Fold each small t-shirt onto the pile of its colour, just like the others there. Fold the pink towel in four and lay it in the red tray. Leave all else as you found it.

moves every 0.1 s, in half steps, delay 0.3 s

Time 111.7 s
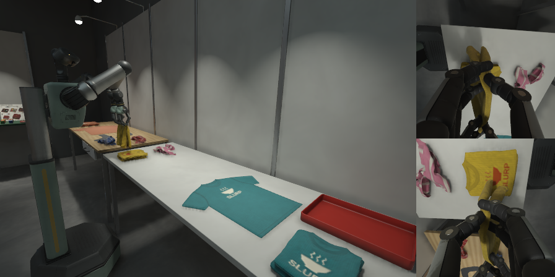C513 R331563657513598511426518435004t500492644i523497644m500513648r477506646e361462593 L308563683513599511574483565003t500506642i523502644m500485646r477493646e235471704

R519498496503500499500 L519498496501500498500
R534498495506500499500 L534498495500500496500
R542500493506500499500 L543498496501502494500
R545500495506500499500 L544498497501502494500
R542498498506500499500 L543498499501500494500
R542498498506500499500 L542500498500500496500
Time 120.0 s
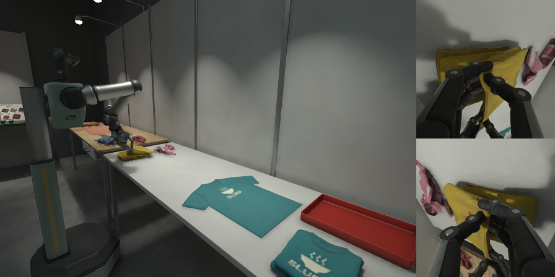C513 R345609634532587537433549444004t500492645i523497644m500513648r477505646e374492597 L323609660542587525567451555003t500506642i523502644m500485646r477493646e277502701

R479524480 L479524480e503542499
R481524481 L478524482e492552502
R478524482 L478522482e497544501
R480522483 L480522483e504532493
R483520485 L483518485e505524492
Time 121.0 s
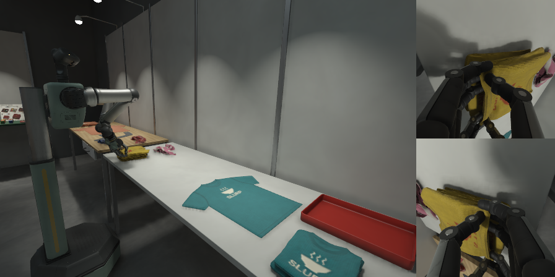C513 R336620627533586538433550445004t500491645i523497644m500513648r477505646e365505607 L314619653544586526567450555003t500507643i523502644m500486646r477493646e281518698

hold
hold
hold
hold
hold
hold
hold
hold
R499502497
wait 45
R497500493 L494502494499498502500
R495498490497500501500 L492500490498498503500
R491496487496500502500 L489498488497500505500
R491494487495502504500 L489496488497500505500
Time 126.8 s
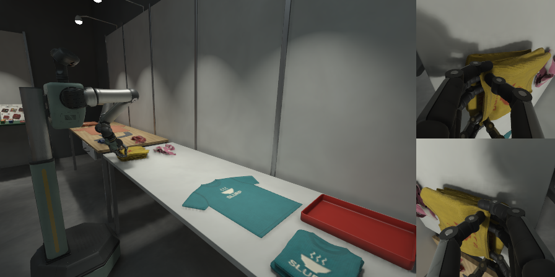C513 R336620626533586538433550444004t500491644i523497644m500513648r477505646e365505607 L314619653543586526567450556003t500507643i523502644m500486646r477493646e281518698

L492498490
R498498496
hold
hold
hold
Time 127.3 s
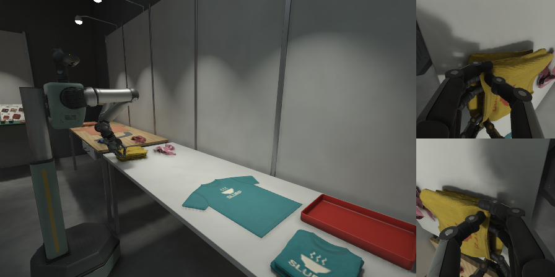C513 R335619624531588535432547444004t500491644i523497644m500513648r477505646e365504606 L312619651541588525568453556003t500507643i523502644m500486646r477493646e282518697

hold
R498498496t500510495i500501500m500490496r500496498 L498500496497500501500t500493497i500499500m500505498r500503498
R496498495499500502500t500501498i500510502m500498498r500504499 L496498495496500502500t500502500i500490502m500500499r500496500
R496496495498498503500t500488500i500522503m500508499r500515500 L496496495t500515502i500485502m500492500r500486501
R496494495t500481501i500526502m500512499r500515500 L496496495498500503500t500520502i500480502m500489500r500484501
R496494495499500502500t500481501i500521501m500513499r500517500 L498496496498500503500t500520502i500484502m500488501r500485501
R497496498498500503500t500488501m500507500r500510501 L498496496496500502500t500513501i500485501m500489501r500492500
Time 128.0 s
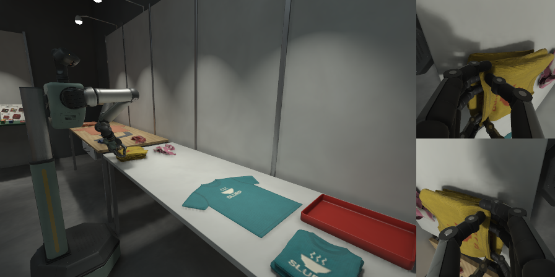C513 R334618624530589535432545443013t500486644i523511646m500517647r477514646e366503606 L312619651540589523568454557012t500513644i523492645m500483646r477485646e281517698

R497496498t500495500i500505500m500504500 L496496495496500502500t500505500m500490501r500495500
R498496496499500502500i500501500m500501500 L496494495498500503500m500496500
R496496495499500502500 Lm500501500
R496496495498500503500 L499496494499500502500
R496496495 L497496493496500502500
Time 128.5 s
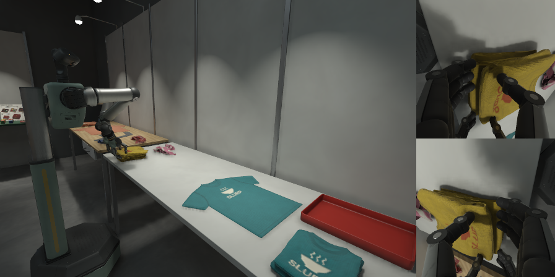C513 R334618623528590533431543442036t500472645i523526647m500526646r477526647e368502604 L311618650537590521570458558039t500528645i523474646m500471646r477474647e279516700

R497496498499500502500 L496494495
R497496498499500502500
hold
hold
hold
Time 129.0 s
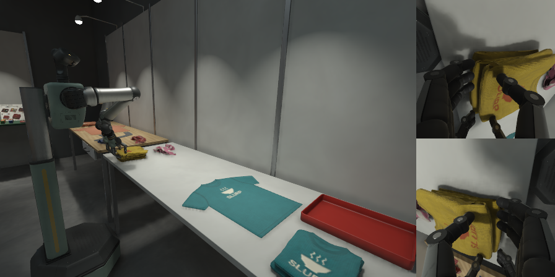C513 R333617623526591532430541441036t500472645i523526647m500526646r477526647e369501603 L311617650536591519570460559036t500528645i523474646m500474646r477474647e278515700

hold
R496490495497500505500 L496488495497500505500
R492478490491500511500 L493476493493500512500
R494464487488500516500 L493462493489500517500
R499456487484500518500e539450444 L492454495487500520500
R504452490483500515500 L493450500487498520500
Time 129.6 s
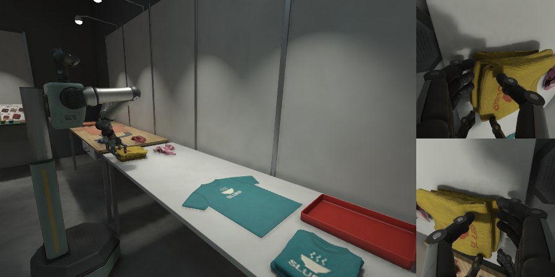C513 R332616622524592530429538441036t500472645i523526647m500526646r477526647e372499600 L310616649534593517571463560036t500528645i523474646m500474646r477474647e277512701

R508450491484500514500 L493450507489498517500
R515450491485500512500 L492450516492498516500
R521450489485498512500 L492450521492498516500e463452510
R520460491489498510500 L493460519494498513500
R516470493491500506500 L495472516495498508500
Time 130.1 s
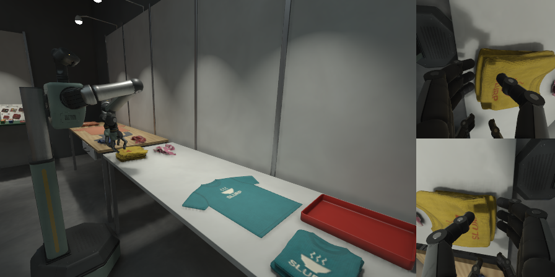C513 R333604620510598516425519437036t500472645i523526647m500526646r477526647e381486585 L308603650518598507575482563036t500528645i523474646m500474646r477474647e269500705

R509484496 L496484510497498505500
hold
hold
hold
hold
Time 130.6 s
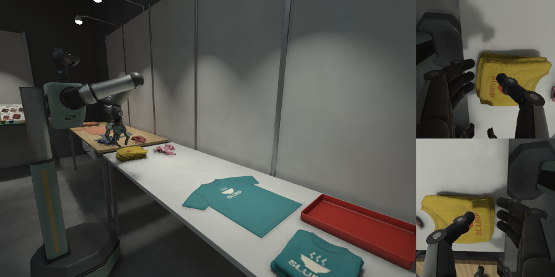C513 R338596618504600508425509435036t500472645i523526647m500526646r477526647e384481577 L307596654509600503575492565036t500528645i523474646m500474646r477474647e263494706

hold
R501498510499500502500t500503500i500497500m500497500r500496500
R504500524t500507500i500493500m500494500r500492500
R509502539496500502500t500510500i500490500m500491500r500494499
R511504550493498503500t500505500i500495500m500496500r500494499
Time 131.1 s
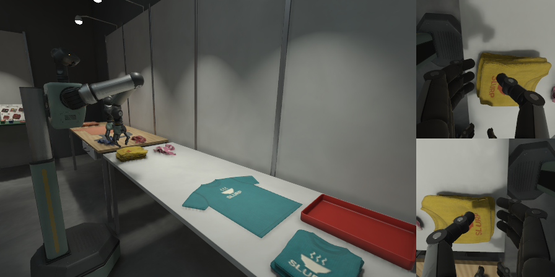C513 R338596618504600508425509435036t500472645i523526647m500526646r477526647e384481578 L307596654509600503575491565036t500528645i523474646m500474646r477474647e263494706

R511504554493498503500t500505500i500495500m500495500r500495500
R510506551496500502500t500501500i500499500m500500501r500500501
R510508551496500502500t500504499i500498500m500498500r500499500e483508532
R511510550496500502500t500501500r500498500
R511512547496498502500r500498500
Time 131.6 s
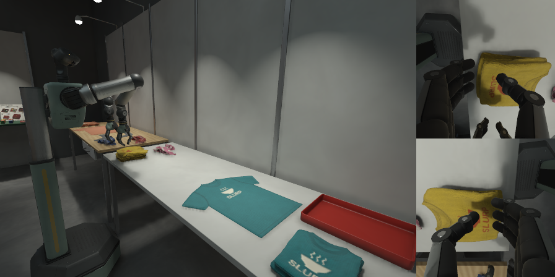C513 R340597631502600504425504434020t500481645i523517647m500518646r477517647e381484583 L307596654509600503575491565036t500528645i523474646m500474646r477474647e263494706

R509516546t500505499i500497499m500496499r500496499
R510520544500500500500t500501500i500499500m500499500r500499500
R510526541t500502500i500499500m500499500r500498500
R510530541t500499500m500499500r500501500
R506532539500500500500
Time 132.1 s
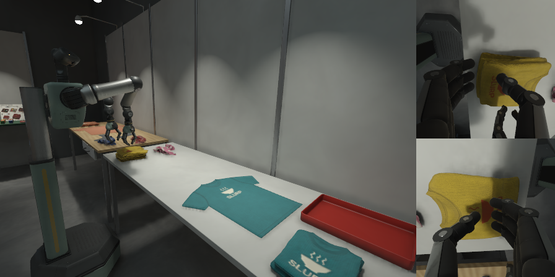C513 R343601644500600500426500433014t500484644i523515646m500516646r477515646e377487592 L307596654509600503575491565036t500528645i523474646m500474646r477474647e263494706

R506528532r500501500
R503522521
R502510508
hold
hold
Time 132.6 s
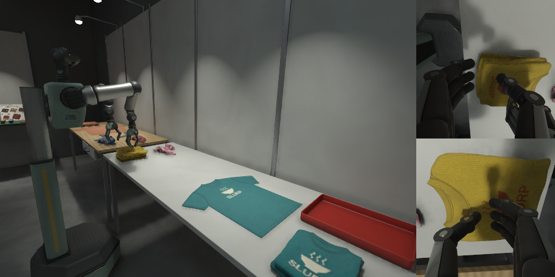C513 R346610655500600500425500433014t500483644i523515646m500515646r477515646e372494599 L307596654509600503575491565036t500528645i523474646m500474646r477474647e263494706

hold
hold
hold
R501502498
R501506498
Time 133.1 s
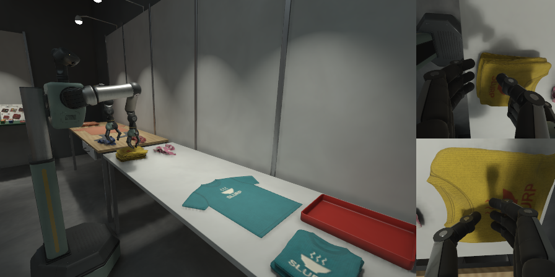C513 R346610656500600500425500433014t500483644i523515646m500515646r477515646e372495599 L307596654509600503575491565036t500528645i523474646m500474646r477474647e263494706

R499508497
R499510497
R499510497
R499510497
R499510497
R499510497
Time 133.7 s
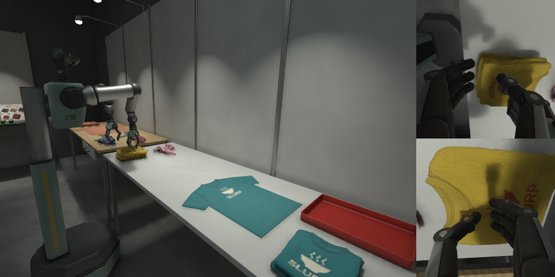C513 R346612656500600500425500433014t500483644i523515646m500515646r477515646e372497600 L307596654509600503575491565036t500528645i523474646m500474646r477474647e263494706

R499510497t500499500m500501500
R498510499t500502500i500499500m500499500r500498500
R498510499t500505498i500497499m500498499r500497499
R499510497t500506498m500497499r500497499
R499510497
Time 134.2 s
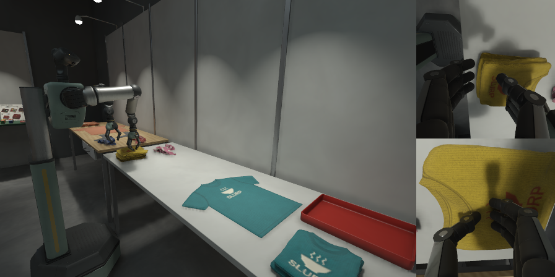C513 R346616656500600500425500433014t500483644i523514646m500515646r477515647e372499600 L307596654509600503575491565036t500528645i523474646m500474646r477474647e263494706

R499510497t500501500m500499500
R499512497e494502506
R501512498t500498502i500501501m500501501r500500501e493508507
R501514498t500497501r500501501e498514503
R501498498e500502500
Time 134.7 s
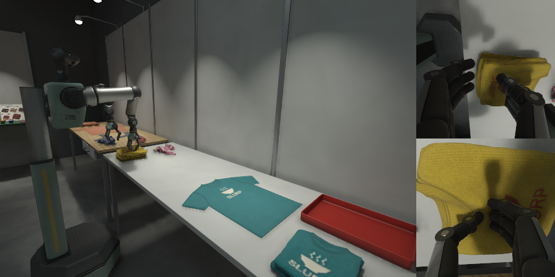C513 R346618656500600500425500433007t500488643i523512645m500513645r477513646e371500601 L307596654509600503575491565036t500528645i523474646m500474646r477474647e263494706

Rt500498501
hold
hold
hold
hold
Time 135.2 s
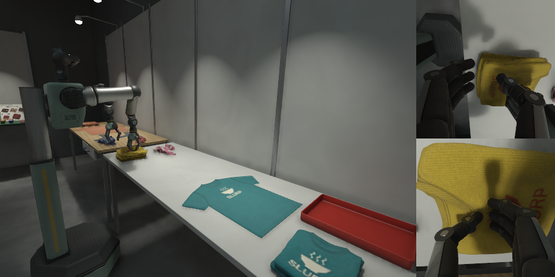C513 R346618656500600500426500433009t500486644i523512646m500513646r477513646e371500601 L307596654509600503575492565036t500528645i523474646m500474646r477474647e263494706

R499504497
R499506497
R499508497t500498500
R499508497t500498501
hold
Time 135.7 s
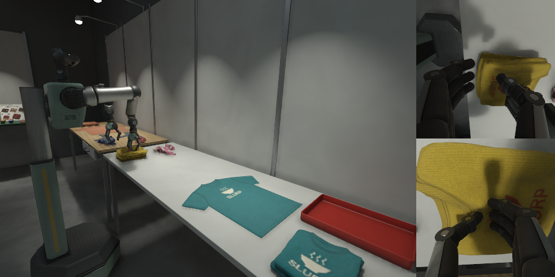C513 R346618656500600500425500433009t500486644i523512646m500513646r477513646e371500601 L307596654509600503575491565036t500528645i523474646m500474646r477474647e263494706

R499508497
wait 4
R499490497
R499480497
R500466496
R498452492
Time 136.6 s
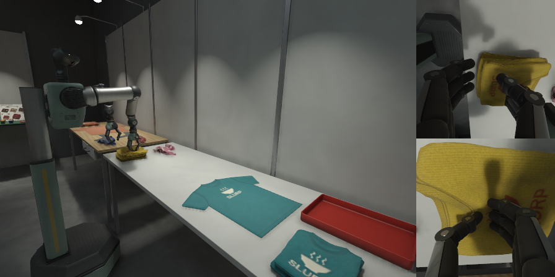C513 R346617656500600500425500433010t500485644i523512646m500513646r477513646e371499601 L307596654509600503575491565036t500528645i523474646m500474646r477474647e263494706

R498448485
R499456476t500499500i500502500m500502500r500502500
R499462464
R498466454t500499500i500502500
R495468445
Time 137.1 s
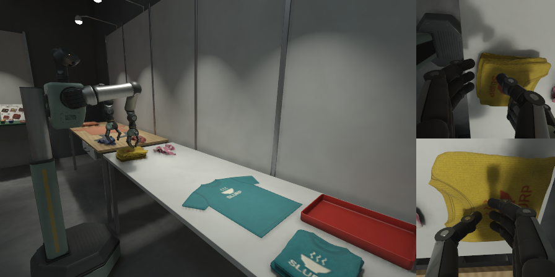C513 R346607653500600500425500433011t500485645i523513646m500514646r477514646e374492597 L306596654509600503575491565036t500528645i523474646m500474646r477474647e263494706

R495472440
R493478439e516476467
R492484441501500498500
R493488444
R492490445502500497500
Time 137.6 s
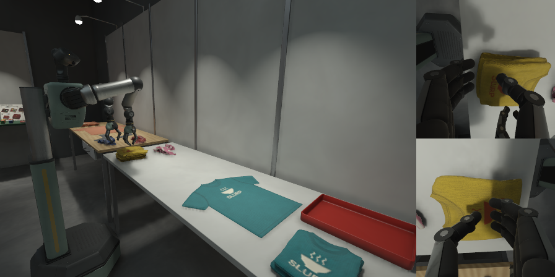C513 R345599639500600500425500433014t500484645i523515646m500515646r477515646e380485587 L307596654509600503575491565036t500528645i523474646m500474646r477474647e263494706

R490492444503500495500
R490494444
R491496454502500497500
R492498467
R496500481
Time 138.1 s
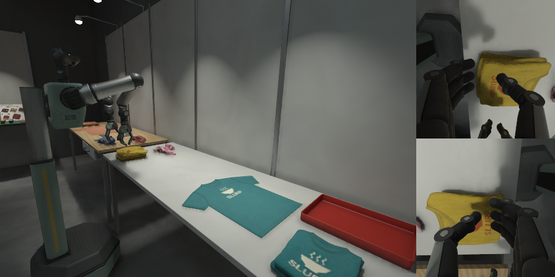C513 R343597624503600503425504433014t500484645i523515646m500515646r477515646e384482579 L307596654509600503575491565036t500528645i523474646m500474646r477474647e263494706

hold
hold
hold
B500499500
B500496500
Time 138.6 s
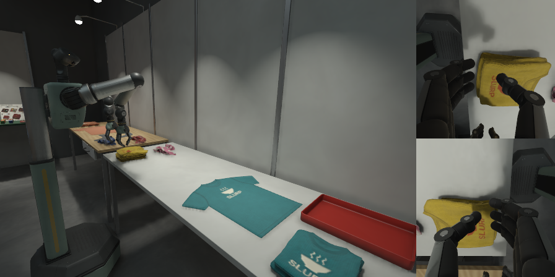C513 R342597620504600503425505434014t500484645i523515646m500515646r477515646e384481577 L307596654509600503575491565036t500528645i523474646m500474646r477474647e263494706

B500491500
B500486500
B500481500
B500476500
B501472500
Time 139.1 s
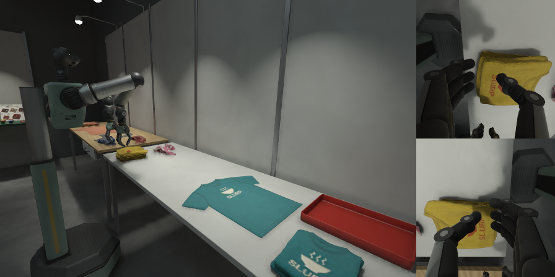C513 R344597618504600503425505434014t500484645i523515646m500515646r477515646e387481575 L308596652509600503575491565036t500528645i523474646m500474646r477474647e265494704

B501468500
B500463499
R499498497 B500460499
B501456500
B501452500
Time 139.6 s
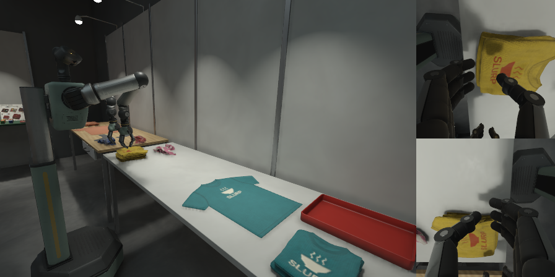C513 R356597604504600503425505434014t500484645i523515646m500515646r477515646e397481563 L321596639509600503575492565036t500528645i523474646m500474646r477474647e276494692

B500448500
B500444500
B501442499
B501439499
B501436500
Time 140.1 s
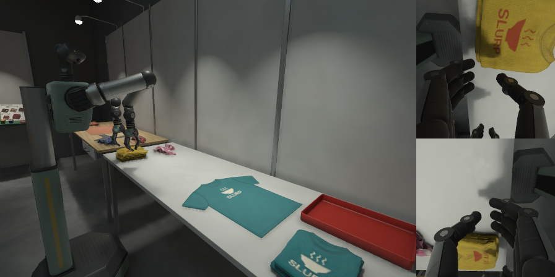C513 R373596586504600503425505434014t500484645i523515646m500515646r477515646e415481543 L338596620509600503575491565036t500528645i523474646m500474646r477474647e294494672

B501434500
B501432499
B501430499
B501427500
B501426500
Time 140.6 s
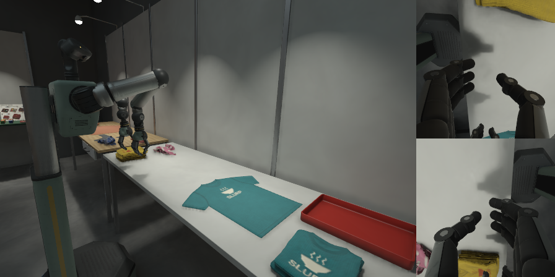C513 R397596560504600503425505434014t500484645i523515646m500515646r477515646e439481517 L362596594509600503576491565036t500528645i523474646m500474646r477474647e318494646

B501427499
B501425499
B501425500
B501425500
B500425499
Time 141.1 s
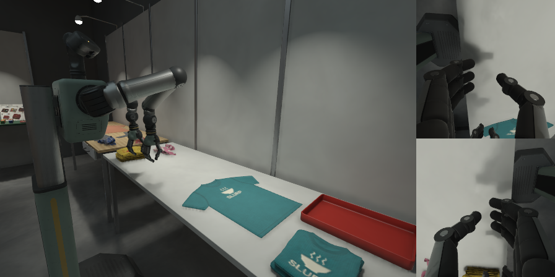C513 R424596530504600503425505434014t500484645i523515646m500515646r477515646e466481487 L389596564509600503576491565036t500528645i523474646m500474646r477474647e346494617

B500425499
B501427500
B501428500
B501429500
B501431499
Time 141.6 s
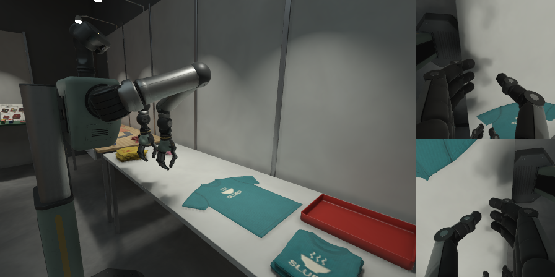C513 R451596499504600503425505434014t500484645i523515646m500515646r477515646e493481456 L416596534509600503576491565036t500528645i523474646m500474646r477474647e373494587

B501432499
B501434499
B501438500
B501441500
B500444500
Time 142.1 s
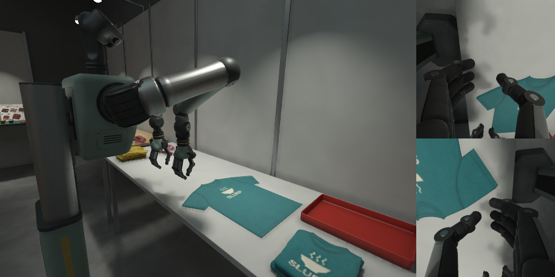C513 R477596471504600503425505434014t500484645i523515646m500515646r477515646e518481428 L442596506509600503576491564036t500528645i523474646m500474646r477474647e398494559

B500447499
B501451500
B501454500
B500457500
B500462499
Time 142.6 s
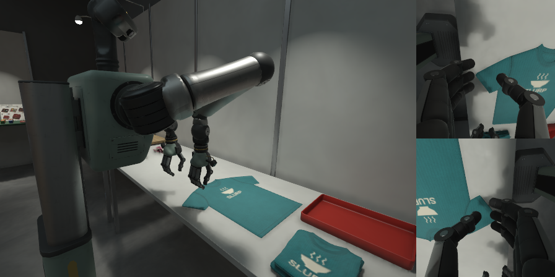C513 R497596449504600503425505434014t500484645i523515646m500515646r477515646e539481406 L462596484509600503576491564036t500528645i523474646m500474646r477474647e419494536

B501466500
B501471500
B500475500
B500480500
B500484500
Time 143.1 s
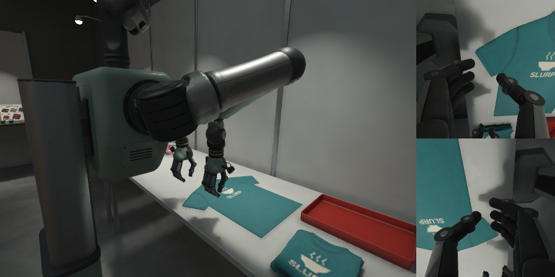C513 R511596433504600503425505434014t500484645i523515646m500515646r477515646e552481391 L476596468509600503576491564036t500528645i523474646m500474646r477474647e432494521

B500489500
B500494500
hold
hold
hold
